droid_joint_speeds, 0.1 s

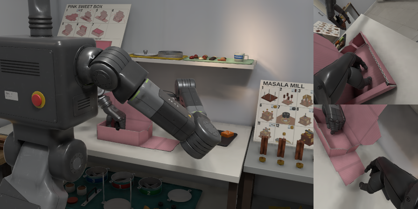R joints 25 46 -23 110 54 -73 0, 458 -252 95, -1 -1 -100, 86 52 -1, 22, tips 15 21 124, 15 73 125, 6 43 74, -10 40 66, -21 39 59. L joints 62 30 -81 82 91 -51 -47, 464 40 17, 4 0 -100, -3 100 0, 15, tips 15 -24 123, 16 -65 124, 6 -44 72, -10 -40 65, -21 -40 58. Torso joints 373. Base. Camera -726 -688 536, 88 39 -26, 41 -91 2

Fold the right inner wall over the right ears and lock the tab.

[0.09, -0.09, -0.23, -0.08, -0.45, -0.27, 0.33, 0.78, 0.000, 0.000, 0.000, 0.000, 0.000, 0.000, 0.000, 0.000, 0.000, 0.000, 0.000, 0.000, 0.000, 0.000, 0.000, 0.00, 0.00, 0.00, 0.00, 0.00, 0.00, 0.00, 0.78, 0.000, 0.000, 0.000, 0.000, 0.000, 0.000, 0.000, 0.000, 0.000, 0.000, 0.000, 0.000, 0.000, 0.000, 0.000, 0.000, 0.000, 0.000, 0.00]
